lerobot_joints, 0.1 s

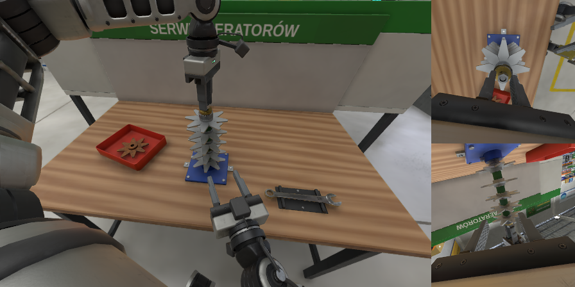R joints 17 18 -77 121 -50 -42 66, 333 125 157, 73 68 0, -68 73 0, 57. L joints 119 48 -108 96 109 -92 144, 455 240 282, 0 0 -100, -99 -15 0, 28. Torso joints 380. Base. Head 27 43. Camera 114 37 499, 65 33 -68, 45 -89 0
{"right_j1.pos": 16.6, "right_j2.pos": 18.2, "right_j3.pos": -76.7, "right_j4.pos": 120.5, "right_j5.pos": -50.5, "right_j6.pos": -41.8, "right_j7.pos": 66.2, "right_grip.pos": 52, "left_j1.pos": 119.3, "left_j2.pos": 47.9, "left_j3.pos": -108.3, "left_j4.pos": 95.9, "left_j5.pos": 109.3, "left_j6.pos": -92.1, "left_j7.pos": 143.7, "left_grip.pos": 26, "t1.pos": 380.3, "forward.pos": 0.0, "left.pos": 0.0, "turn_left.pos": 0.0, "pan.pos": 26.8, "tilt.pos": 43.1}

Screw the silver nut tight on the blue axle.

{"right_j1.pos": 16.6, "right_j2.pos": 18.2, "right_j3.pos": -76.7, "right_j4.pos": 120.5, "right_j5.pos": -50.5, "right_j6.pos": -41.8, "right_j7.pos": 66.2, "right_grip.pos": 52, "left_j1.pos": 119.5, "left_j2.pos": 48.1, "left_j3.pos": -108.5, "left_j4.pos": 96.1, "left_j5.pos": 109.4, "left_j6.pos": -92.0, "left_j7.pos": 149.8, "left_grip.pos": 25, "t1.pos": 380.3, "forward.pos": 0.0, "left.pos": 0.0, "turn_left.pos": 0.0, "pan.pos": 26.7, "tilt.pos": 43.0}
